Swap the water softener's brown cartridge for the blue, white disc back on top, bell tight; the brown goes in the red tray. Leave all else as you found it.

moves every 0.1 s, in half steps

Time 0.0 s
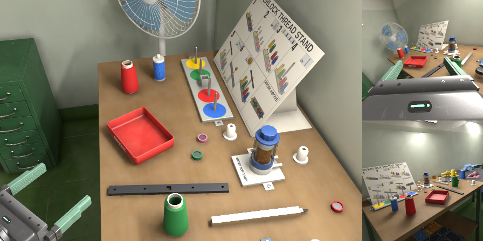C543 R445629345555507583583509444110e427532287

R499500503
B505497500
B515490500
B527482500
B534479500
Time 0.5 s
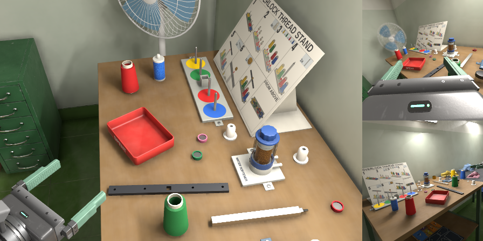C543 R454629348555507583583509444110e434532289

B531481500
B519488500
hold
hold
hold
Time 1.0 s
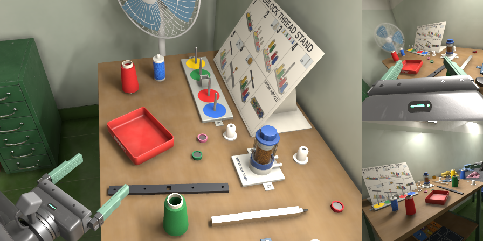C543 R461629351555507583583509444110e444532293

hold
hold
hold
hold
R509496509500500500470
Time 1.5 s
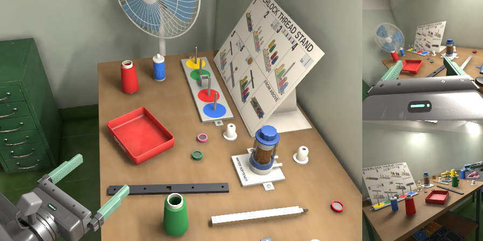C543 R462629351555507583583509444110e443532293

R525492516501496502500
R544488530502480512500
R562486541502464524500
R568490549497448536500
R571494550489440547500
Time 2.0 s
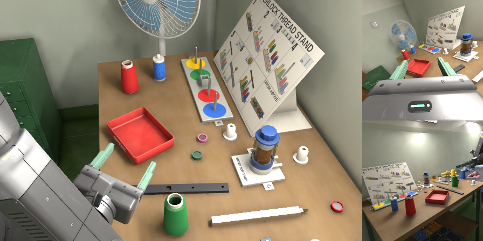C543 R477626361523516596592528473080e443525312

R573496549477442554500
R571498545466446553500
R573502542454454549500
R577504540443464541500
R580502538436474533500
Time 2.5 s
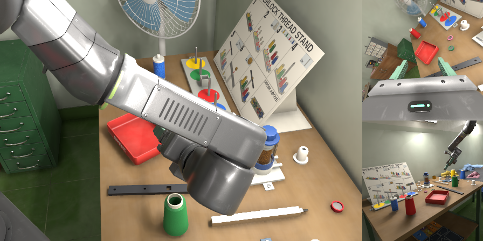C543 R498626372467551579577563492080e451528332

R581502535431484524500
R585504533427494513500
R588504531425502501500
R590502530428512490500
R594500530433520478500
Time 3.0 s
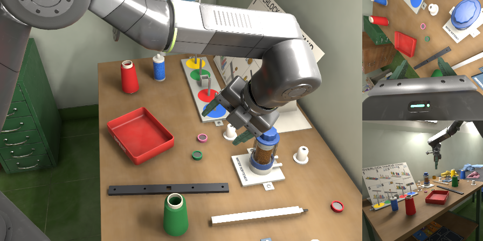C543 R523627381464588530573547451080e458536351

R597500531440530467500
R598502532448534460500
R594504533463532461500
R586508532479526466500
R560514522490514478500
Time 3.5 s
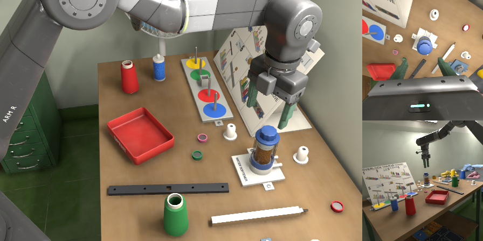C543 R548628391498600501563502423080e462544366

R530518509
R510514501499502498500
hold
hold
R496498497502500499500
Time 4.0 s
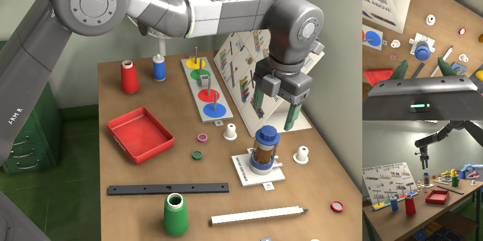C543 R551630392500600500562500422080e464547368

hold
R497498499
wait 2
R495498498
R493496499
hold
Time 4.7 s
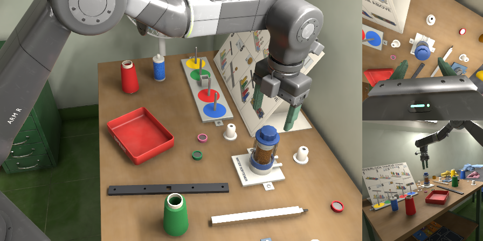C543 R550630391500600500562500422080e464547368

hold
hold
R500512500
R500530500500500500474
R500548500
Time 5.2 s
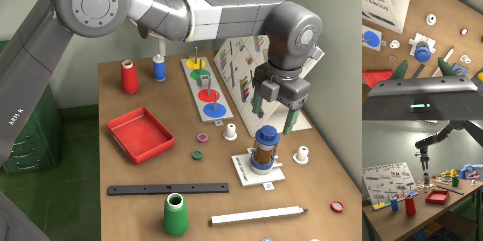C543 R551635392500600500562500422080e465548368

R498558501
R498548501
R497530499
R497514499
hold
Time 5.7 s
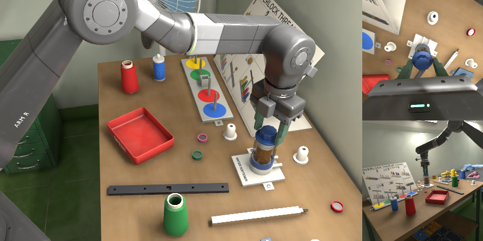C543 R551645392500600500562500422054e467552369

hold
R497496499500500500472
hold
hold
hold
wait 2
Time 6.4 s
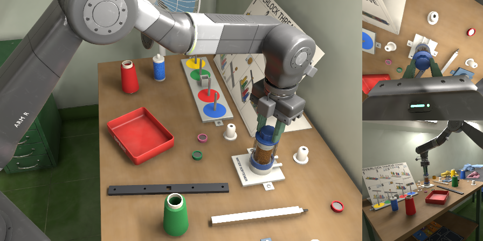C543 R551644392499600500562500422036e467552369

hold
hold
R497498499499454498500
R497498499499408498500
R497498499499390498500
R497498499499388498500
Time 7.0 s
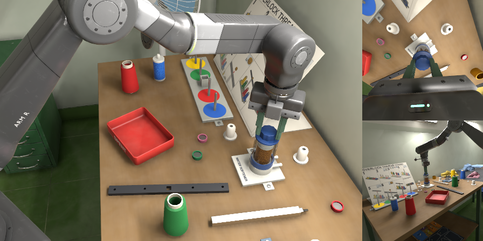C543 R551644392500600500597500476036e467552369

R497498499500388500500
R497498499500390500500
R497498499502390499500
R497498499502390499500
R497498499502390499500
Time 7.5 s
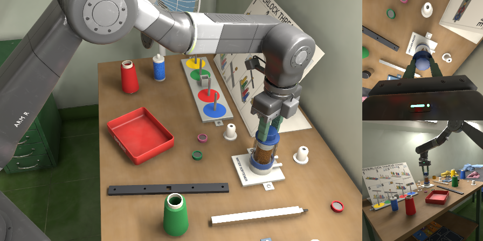C543 R551644392500600500570500572036e467551370

R497498499502390499500
R497498499502390499500
R497498499502390499500
R497498499502390499500
R497498499502390499500
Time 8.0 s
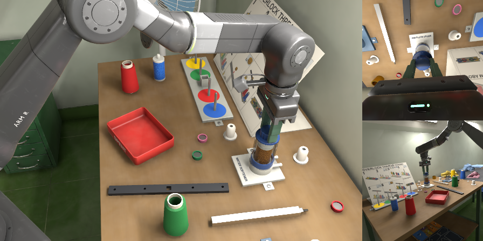C543 R551644392500600500473500596036e467551370

R497498499500390500500
R497498499500390500500
R497498499501390502500
R497498499501390502500
R497498499501390502500
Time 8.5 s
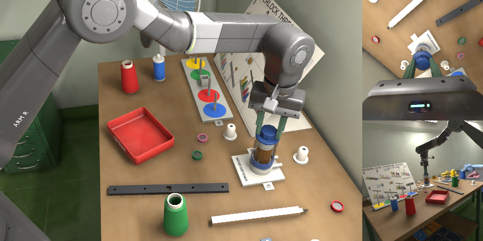C543 R551644392500600500403500525036e467551369

R497498499501390502500
R497498499501390502500
R497498499501390502500
R497498499500390500500
R497498499500390500500
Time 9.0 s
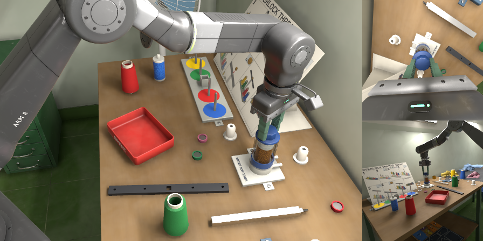C543 R551644392500600500430500429036e467551369

R497498499498390501500
R497498499500390500500
R497498499500390500500
R497498499500398500500
R497498499500436500500
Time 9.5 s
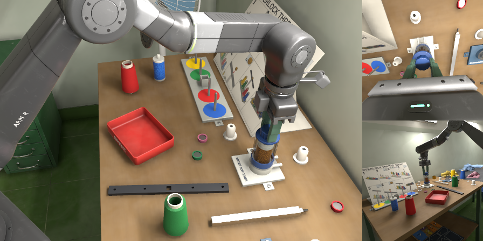C543 R551643392500600500519500402036e467551369

hold
hold
hold
R497498499500500500510
hold
hold
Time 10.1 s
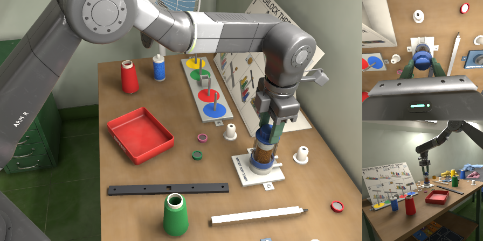C543 R551644392500600500523500403046e467551369

hold
R498498501500526500500
R498498501500570500500
R497498499500598500500
R497496499500608500500
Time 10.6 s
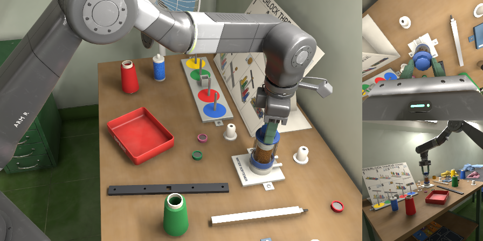C543 R551644392500600501469500405046e467551369

R497496499498610501500
R497498499498610501500
R497500499499610498500
R497498499499610498500
R496496500500610500500
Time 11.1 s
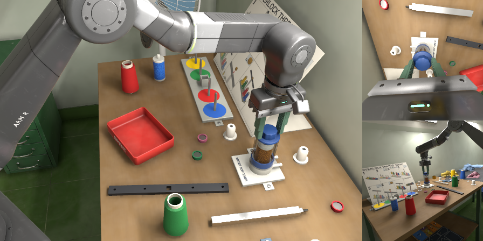C543 R551643392500600500402500479046e467551369

R498498501500610500500
R498498501500610500500
R497498499500610500500
R497498499500610500500
R497498499500610500500
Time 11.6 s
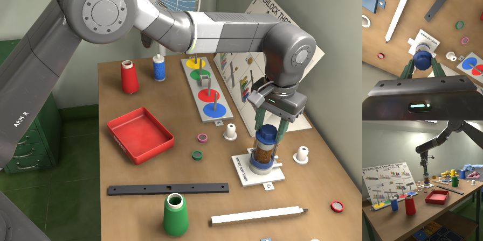C543 R551643392500600500433500574046e467551369

R497498499500610500500
R497498499500610500500
R497498499500610500500
R497498499500610500500
R497498499500584500500
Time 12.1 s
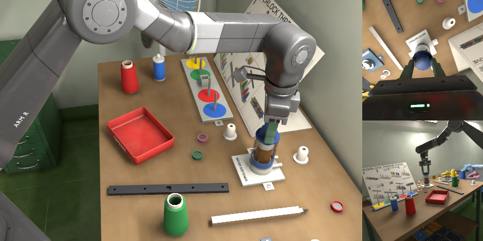C543 R551644392500600500528500596046e467551369

R496498500500540500500
hold
hold
R498498501499500498480
hold
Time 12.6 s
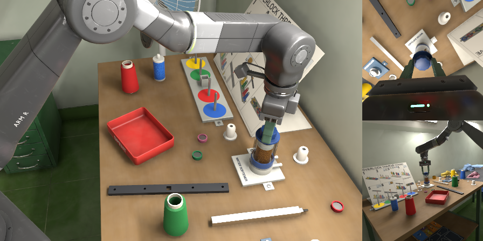C543 R551644392500600500538500593046e467551369

hold
hold
hold
hold
R497496499500474500500
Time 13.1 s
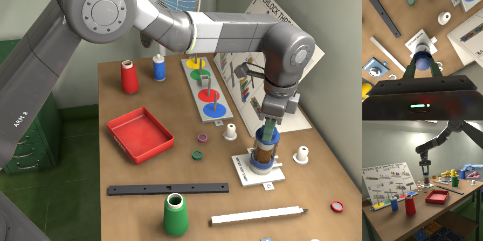C543 R551644392500600499538500593036e467551370

R497496499500430500500
R497496499500400500500
R497496499500392500500
R497496499500390500500
R497496499501390502500
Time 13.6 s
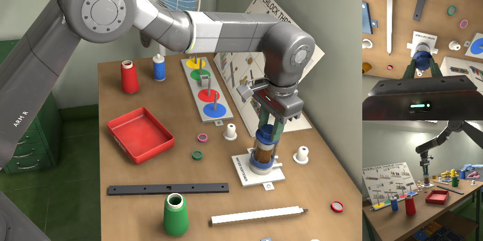C543 R551643392500600500445500583036e467551369

R497496499501390502500
R497496499500390500500
R497496499500390500500
R497496499500390500500
R497496499500390500500
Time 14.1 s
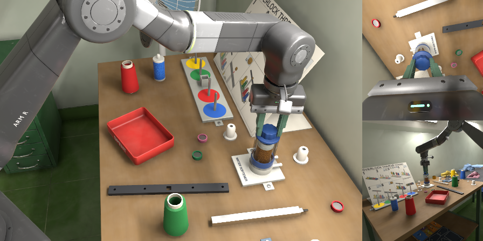C543 R551643392500600500400500494036e467551369

R497496499500390500500
R497496499500390500500
R497496499500390500500
R497496499500390500500
R497496499500390500500
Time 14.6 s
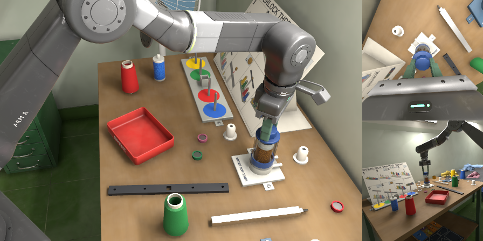C543 R551643392500600500455500411036e467551369

R497496499500390500500
R497496499500390500500
R497496499500416500510
R497496499500460500500
hold
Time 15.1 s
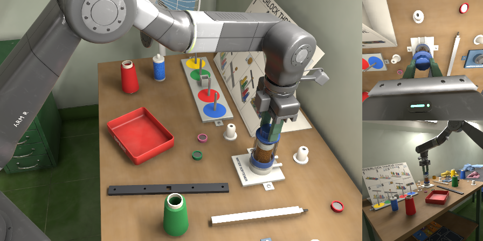C543 R551643392500600500523500403045e467551369

R497498499500498500500
hold
hold
R497498499500526500500
R497496499500570500500
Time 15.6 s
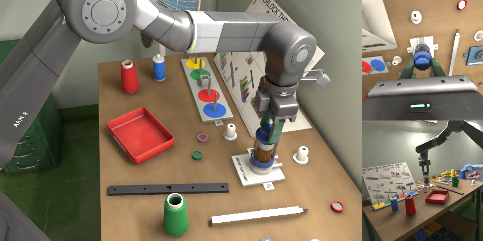C543 R551643392500600500509500400046e467551369

R498496501500600500500
R498498501500608500500
R497500499498610501500
R497498499498610501500
R497498499500610500500
